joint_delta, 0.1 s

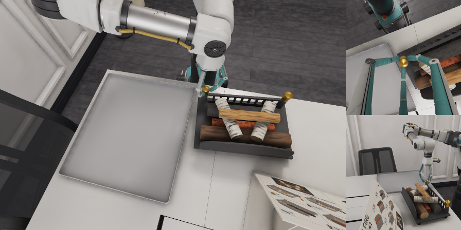R joints 112 29 -107 119 -82 76 -124, 380 -17 108, 0 0 -100, 85 52 0, 26, tips 0 -19 200, 17 9 200, -17 10 200. Torso joints 263. Base. Camera 792 -65 694, -45 -10 -89, -9 99 -7

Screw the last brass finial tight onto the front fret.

R516497481500508482872484t500506498i490497497m509495497 B500500500
